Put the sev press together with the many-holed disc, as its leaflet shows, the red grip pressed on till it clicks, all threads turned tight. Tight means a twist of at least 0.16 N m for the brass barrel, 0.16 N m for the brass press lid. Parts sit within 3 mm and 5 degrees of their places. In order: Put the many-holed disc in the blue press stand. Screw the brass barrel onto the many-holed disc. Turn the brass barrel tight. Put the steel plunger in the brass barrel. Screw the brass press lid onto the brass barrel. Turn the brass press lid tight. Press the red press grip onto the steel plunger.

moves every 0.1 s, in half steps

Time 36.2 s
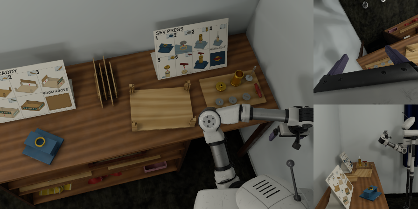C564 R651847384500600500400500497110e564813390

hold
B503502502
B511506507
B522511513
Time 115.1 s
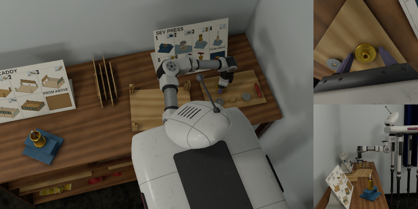C564 R605925491500600500529500596076e524840461

R500500500
R500498500500500500470
hold
R500500500
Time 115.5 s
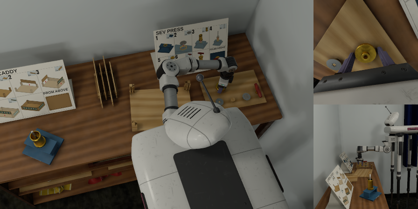C564 R605925491500600500529500596068e524840461

hold
hold
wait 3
R500488500
R497474500500498500500
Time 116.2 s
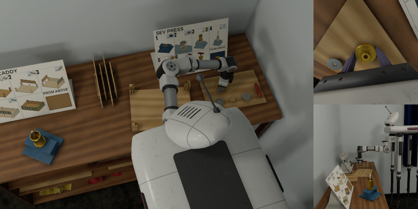C564 R605924491500600500529500596058e524839461

R479454498500494500500
R457440492500488500500
R425430486500480500500
R399430483500474500500
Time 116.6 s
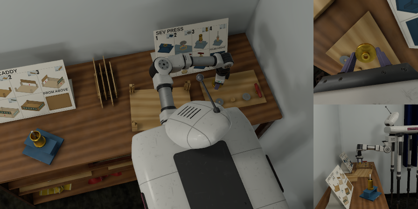C564 R597914489500600501521499598058e515832459

R379438479499472502500
R374446475497474500500
R372452475499478502500
R371454473499482502500e392464430
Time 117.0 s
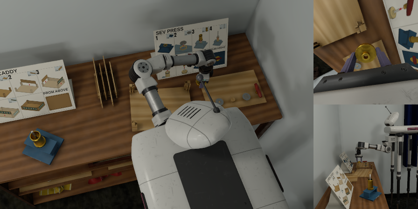C564 R569902484500600501502499600058e493822449

R370458471499482502500e394470421
R370460468498480499500
R370464468500476500500
R369464466499474502500
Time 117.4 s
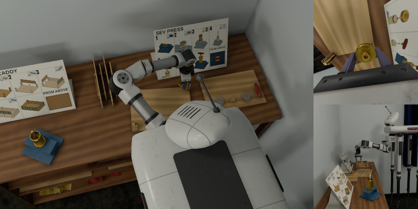C564 R543894478500600501487499599058e472816431

R371466464499472502500
R371466464499470502500
R373468461500466500500
R373470461500464500500e450486382
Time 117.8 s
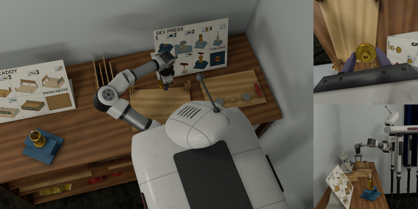C564 R521888471500600500469500595058e458810409

R373472458500462500500e459492381
R373472458497462500500
R373472455499460502500
R376474455499458502500
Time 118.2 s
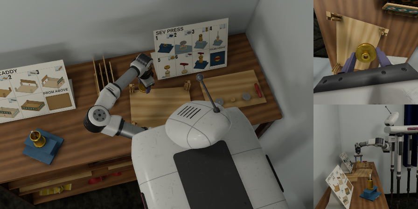C564 R492882461500600500442500581058e451808385

R374474454500458500500
R375474452500458500500
R375476449500458500500e504498409
R376478448499456502500e507498420
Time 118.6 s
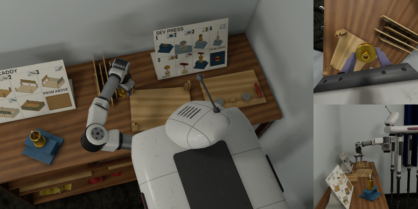C564 R467877451500600500421500561058e451806365

R378478446500456500500e511498428
R376478445499456502500e513494438
R377478444499456502500
R377480444499458502500
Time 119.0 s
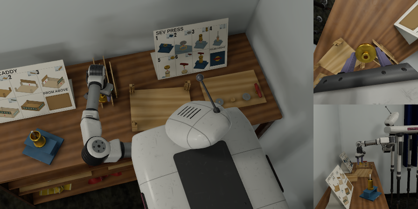C564 R442873440500600500406500534058e453806352

R379482442500458500500
R379482439500458500500
R378482436500456500500
R380484435499456502500e501508483
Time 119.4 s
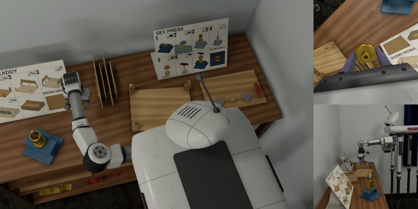C564 R418869427501600500400501505058e455806346

R380486435500458503500
R381488433499458502500
R381490431500456500500
R382492432500454500500
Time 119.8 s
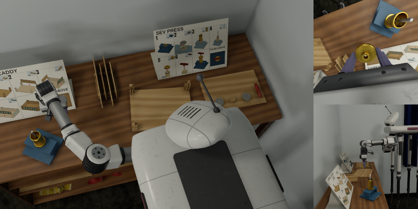C564 R394867413501600500403501474058e454808346

R386496433502456501500
R395500438499458502500
R415508446499464502500
R433512459499470502500
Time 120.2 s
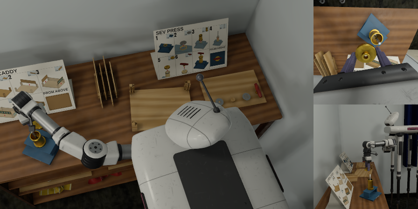C564 R375868401501600500414501449058e451813351

R457516474499482502500
R476514488499490502500
R491510495
R497504500
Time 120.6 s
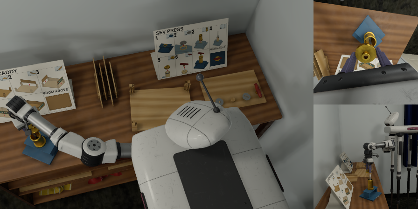C564 R370870398500600500418500443058e449816354

hold
hold
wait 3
R495500493
R490504487
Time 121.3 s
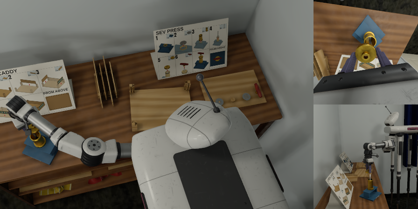C564 R370870398500600500418500443058e449816355

R486512480
R484518481
R489524488
R497528495
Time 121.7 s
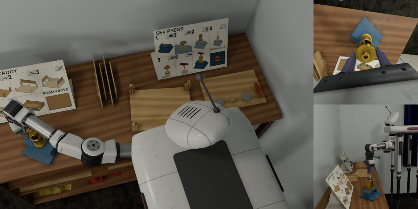C564 R367873394500600500418500443058e448818355

R501532498
R500536500
R500540500
R500542500
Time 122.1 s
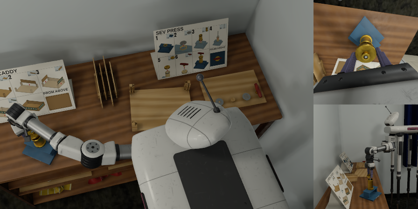C564 R367881394500600499418500443058e448821354

R500534500
R500524500
R500516500
R501512498
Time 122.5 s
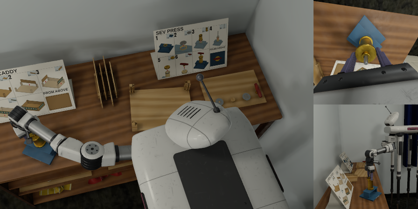C564 R367887394500600499418500443058e447824353

R500506500
hold
hold
R499504502500516500500
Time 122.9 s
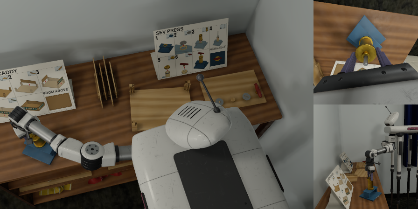C564 R367887394500600499417500444058e447824353

R499502502502538501500
R499502502502570501500
R499502502502594501500
R499502502500608500500
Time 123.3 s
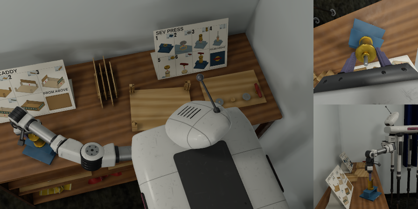C564 R367887394500600500400500491058e447825353

R499502502502612501500
R500502503502614501500
R500502503502614501500
R500500503502614501500
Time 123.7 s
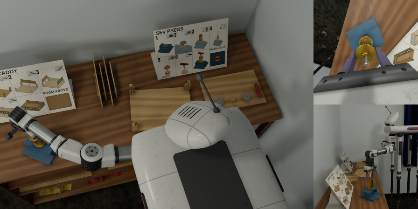C564 R367887394500600499423500564058e447826353

R500500503502612501500
R502500501502612501500
R502500501502612501500
R502500501503614500500
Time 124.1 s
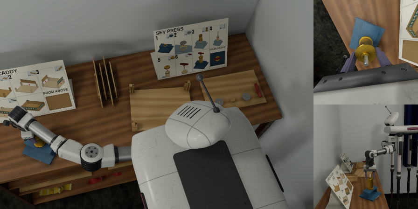C564 R367887394500600499480501598058e447828353

R502500501503614500500
R502500501504612501500
R500500500504612501500
R500500500503612500500
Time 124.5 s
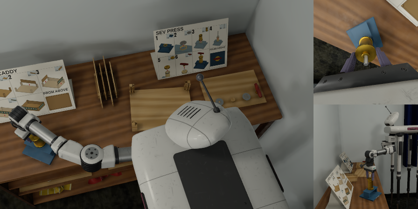C564 R367887394499600499563501578058e447829352

R500500500503612500500
R500500500503612500500
R500498500501614498500
R500498500501614498500
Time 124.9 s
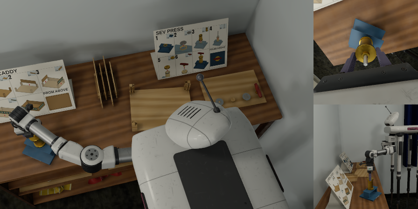C564 R367887394499600499599501511058e447830351

R500498500501612498500
R498498499501612498500
R498498499500612500500
R498498499500612500500
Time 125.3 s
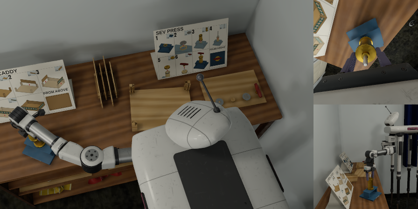C564 R367887394500600500579500439058e447831351

R498498499500612500500
R498498499500612500500
R498498499502612501500
R497498500500604503500
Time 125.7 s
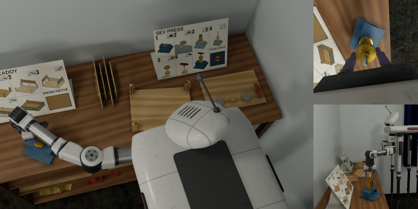C564 R367887394501600500514500401058e447832352

R497498500500590503510
R497498500502556501500
R497498500502524501500
hold
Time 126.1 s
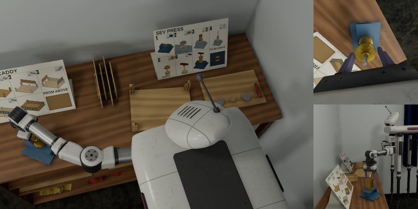C564 R367887394500600500480500402068e446832352

hold
hold
R500500500500482500500
R500500500500462500500
